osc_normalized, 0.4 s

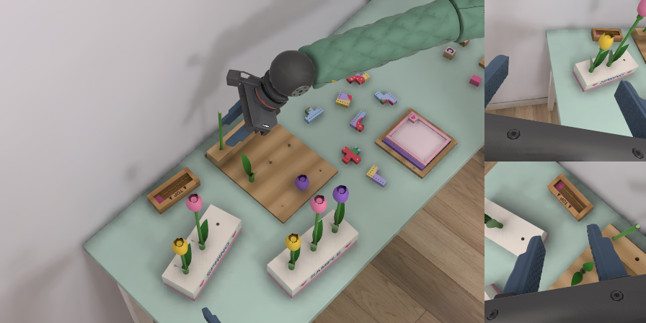R 782 248 1041, 27 55 -79, 90 -43 1, 44. L 460 578 1106, 86 -6 -50, -11 -99 -7, 110. Base. Camera 23 700 2390, 43 -27 -86, -57 -82 -3

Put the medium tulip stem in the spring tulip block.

[0.312, -0.290, -0.217, 0.011, -0.003, -0.207, 0.19, 0.001, -0.003, 0.001, 0.000, 0.000, 0.000, -1.00, 0.000, 0.000, 0.000]
